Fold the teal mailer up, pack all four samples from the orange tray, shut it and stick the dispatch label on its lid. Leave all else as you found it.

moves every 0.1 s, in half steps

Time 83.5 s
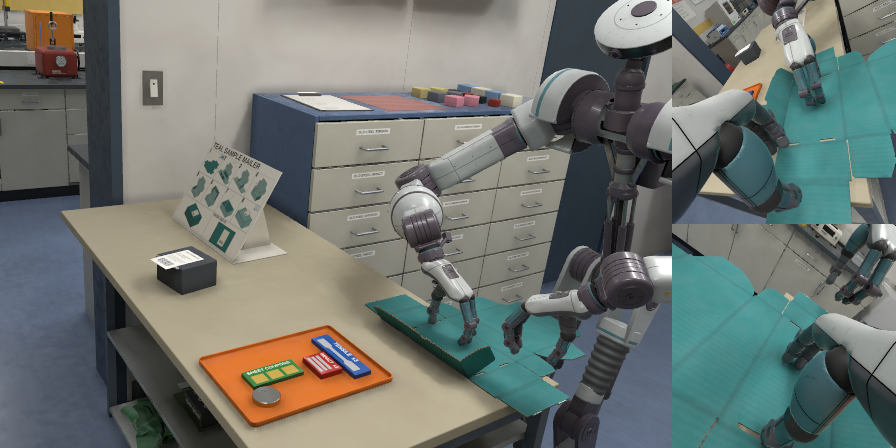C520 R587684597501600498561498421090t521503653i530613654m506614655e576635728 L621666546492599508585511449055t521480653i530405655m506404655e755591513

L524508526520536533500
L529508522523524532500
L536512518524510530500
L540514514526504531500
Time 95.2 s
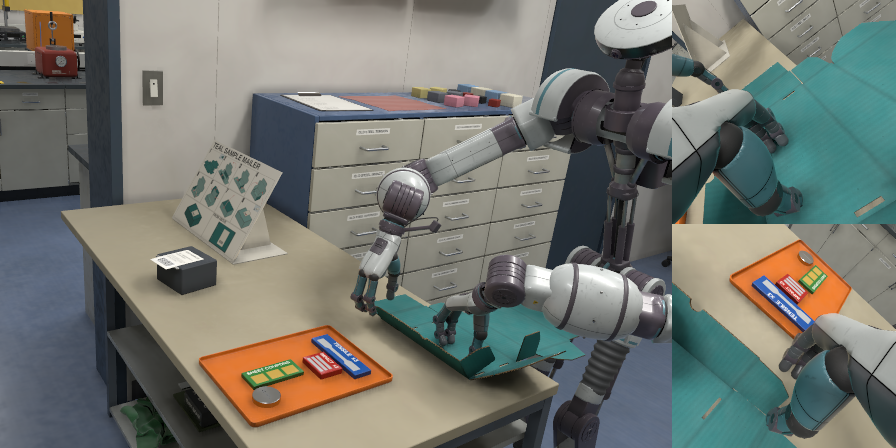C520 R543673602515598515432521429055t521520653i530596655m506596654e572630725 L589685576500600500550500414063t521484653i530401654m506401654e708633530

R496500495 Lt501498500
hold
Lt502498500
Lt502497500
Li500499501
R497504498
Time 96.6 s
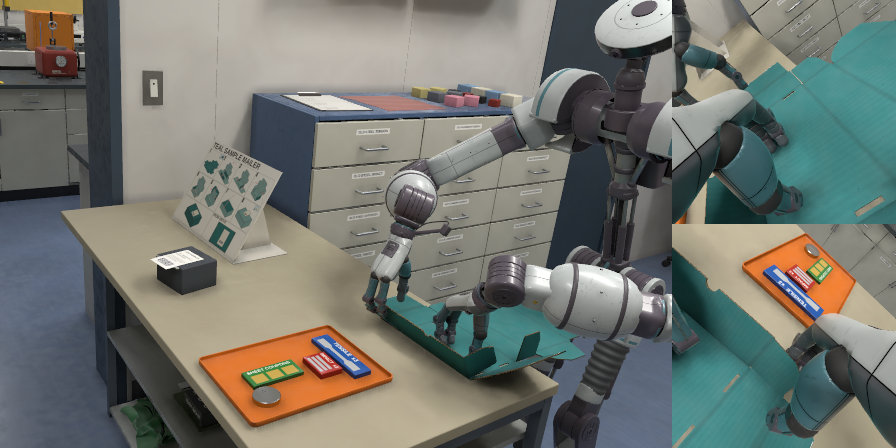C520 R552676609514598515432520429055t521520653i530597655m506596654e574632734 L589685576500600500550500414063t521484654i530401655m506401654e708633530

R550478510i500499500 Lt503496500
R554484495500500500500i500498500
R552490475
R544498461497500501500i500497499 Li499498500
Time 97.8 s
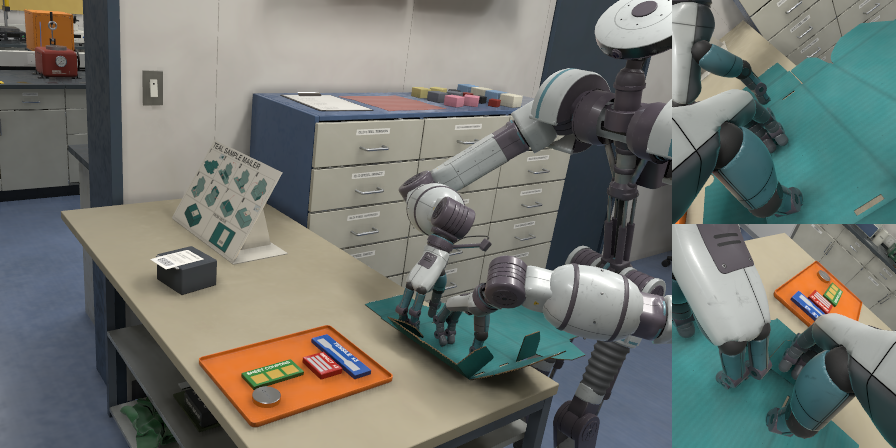C520 R569677596506600507431509428055t521520653i530596655m506595654e579639726 L589685576499600501550501413063t521484653i530400654m506400654e708633530

R475466555i499500500
R476458569498490499500
R479452576498474499500 L502526501m499502501
R483454576498454499500 Li499499501
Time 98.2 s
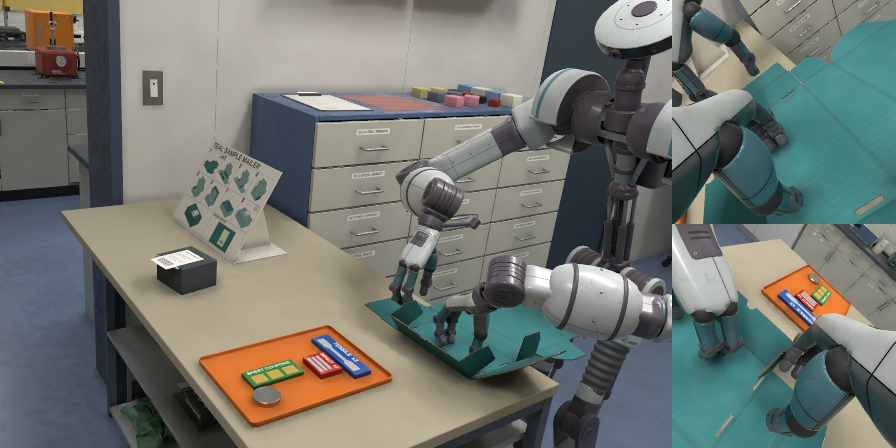C520 R564668610505600506437508423055t521520653i529596655m506596654e576632741 L589685576500600500550500413063t521484653i530401654m506400654e708633530

R484460572498434499500e482424598
R483476564497424498500
R482494554492424498500e494434578 Lt503494500m500501500
R485506542489438498500e498450559
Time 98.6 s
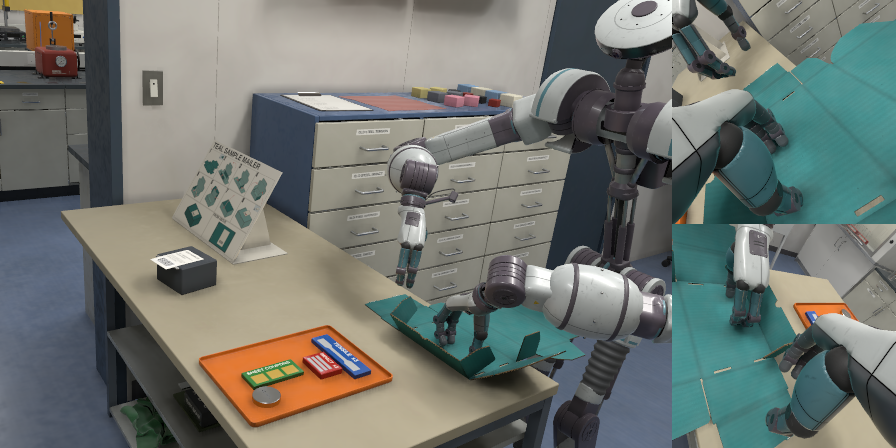C520 R561663624500600505484505401055t521520653i529596655m506596654e573618760 L589685576499600501550501413062t521484653i529401655m505401655e708633530

R488504521492466498500e501472531
hold
Li500497500
Lt503494500
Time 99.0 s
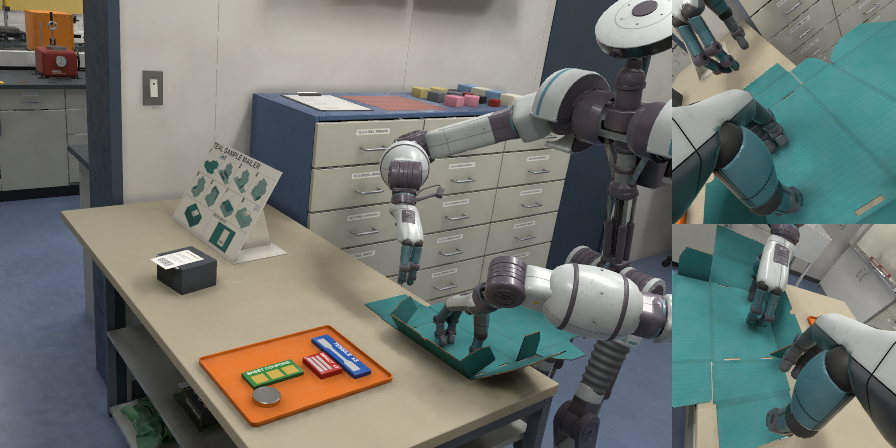C520 R560663627500600502500502400055t521520653i529596655m506596654e574614764 L589685576499600501550501413062t521484653i530401655m505401655e708633531

R496504500 Lt503494500m500500499
hold
R500508500490480497500e500492512 Li500498500
R507516500477458496500e505492519 Lm500499501
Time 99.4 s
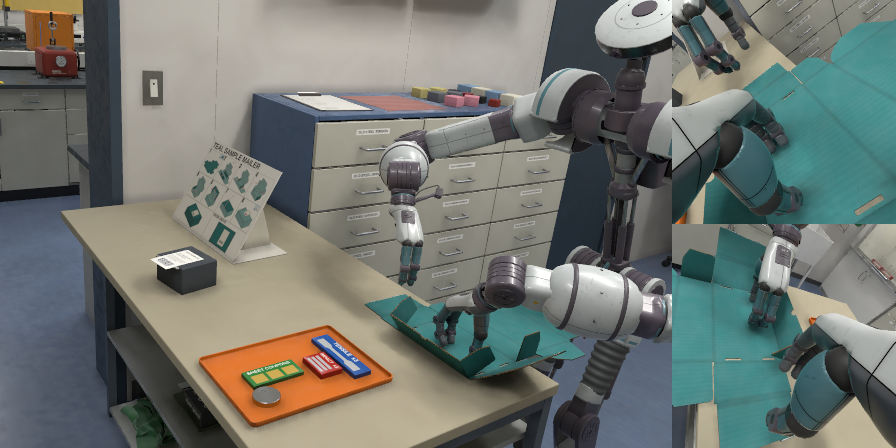C520 R561663627501600499505499400055t521520653i529596655m506596654e574613765 L589685576500600501550501413062t521483653i530400655m506401654e708633530

R513520505465450493500
R527518521456454488500
R536516533451462485500
R538516538451478485500 Li499499500
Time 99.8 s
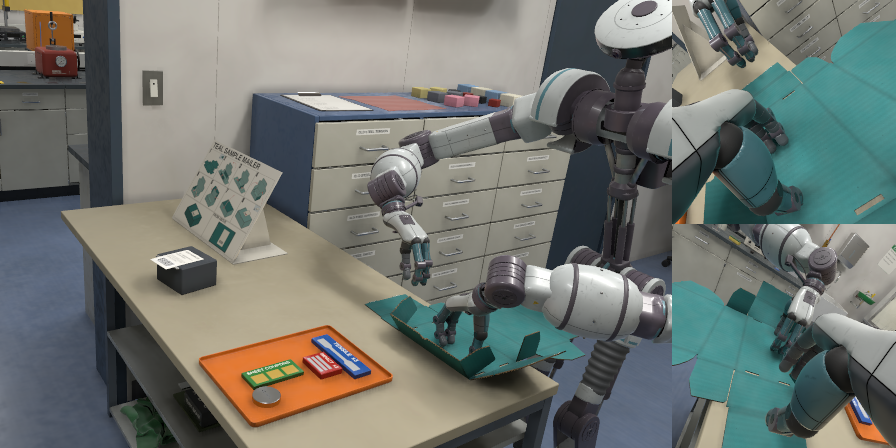C520 R567666630512595472536469412055t521520653i529596655m506596654e580617774 L589685576500600500550501413062t522483653i530400655m506401654e708633530

R532518540455494483500
R531518542460500481500
R532520540460502481500 Li499499500
R533526538458502480500
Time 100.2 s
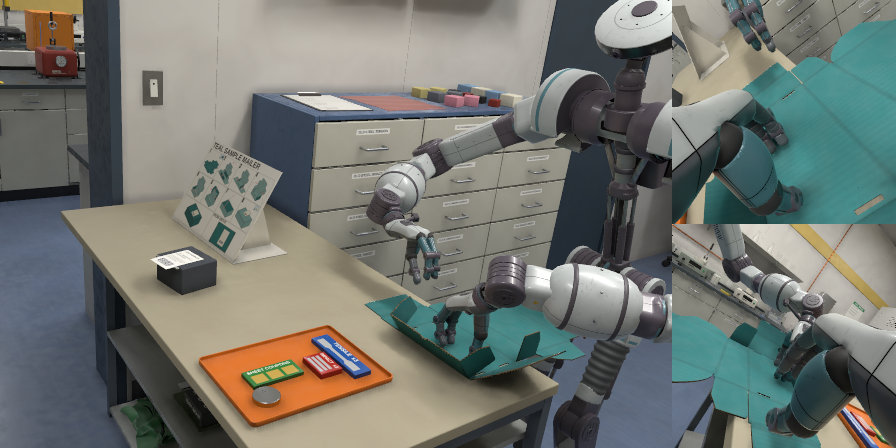C520 R574668638524579444532439427055t521520653i529596655m506596654e596626786 L589685576499600500550501413062t522483653i530400654m506401654e708633530

R534534536458502480500 Li499500500
R534540529462504482500 Lm501499500
R528552516474508489500e589576494
R523560504486510496500e584574484
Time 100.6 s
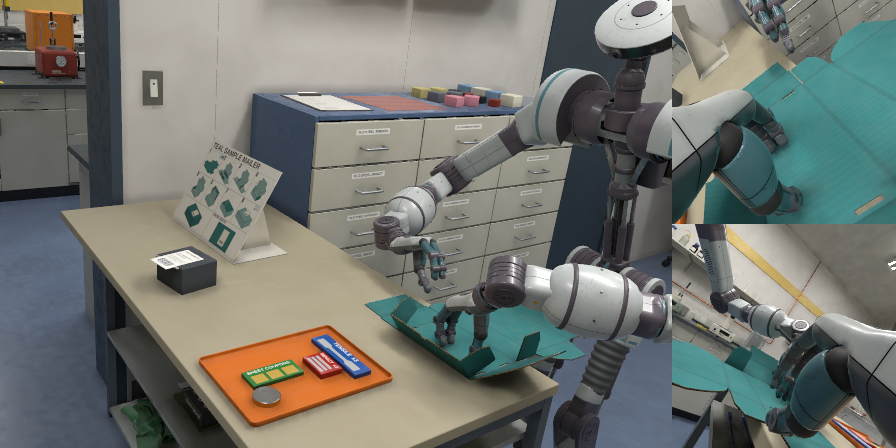C520 R581676644530559425522419445055t521520653i529596655m506596654e614641788 L589685576499600500550500413062t521483653i530400654m506401654e708633530

R519554495496510500500e561552487
R514542487501508498500e533528491 Lm500499500
R517522475501502498500e510516487
R521508464500496500500e497512482 Li500501501
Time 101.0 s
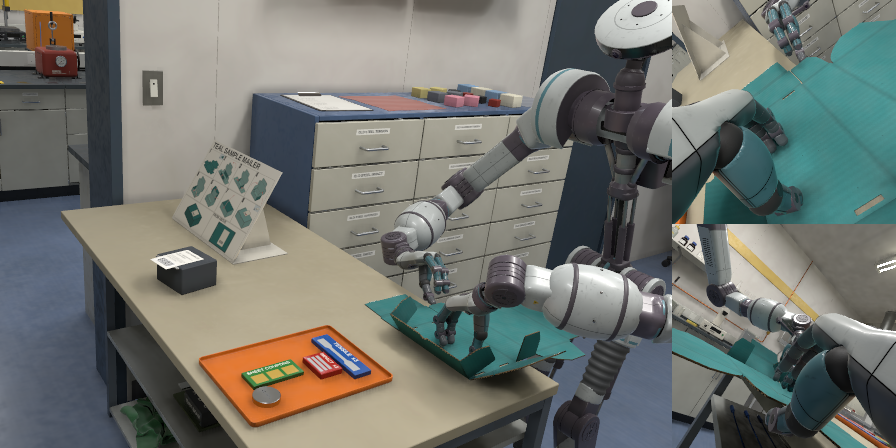C520 R586684641526557422518418446055t521520653i529596655m506596654e623649785 L589685576500600500550500413062t521483653i529400654m506401654e708633530

R524502459502494501500 Lm499499501
R519496463502494501500
R512484475
R504468486501498498500 Lm500501500
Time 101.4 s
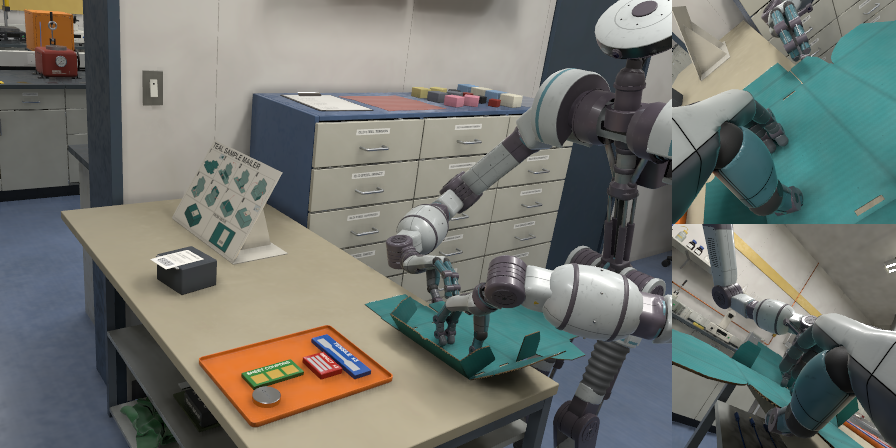C520 R590682634529558424521418446055t521520653i529596655m506596654e621651782 L589685576499600501550501413063t522484653i530401655m506400655e708633530

R502454489499496497500
R502446480498492499500e470484496
R505446464500488500500
R510456448500488500500
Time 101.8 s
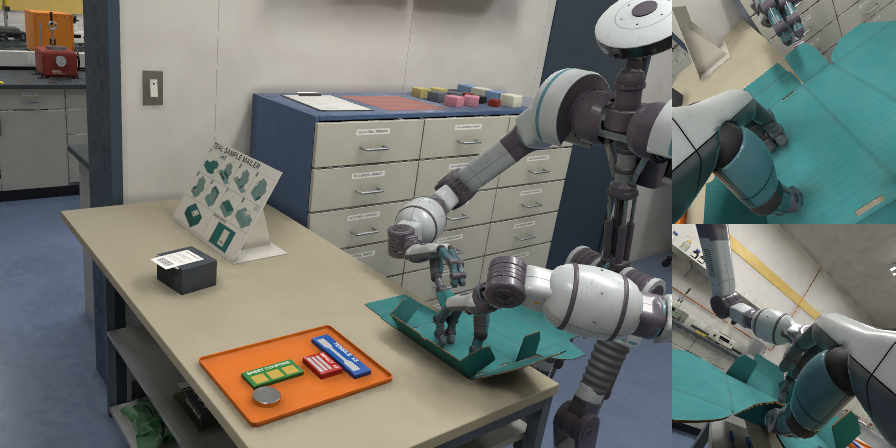C520 R592671630533558425524418448056t522519653i529596655m506596654e615648780 L589685576499600501550501413063t522484653i530401655m506400655e708633531

R526476439500492500500 Li500500499
R536494438e486518464 Lm500501499
R538512443502500501500t499502500
R530524453506500501500 Lt502493500
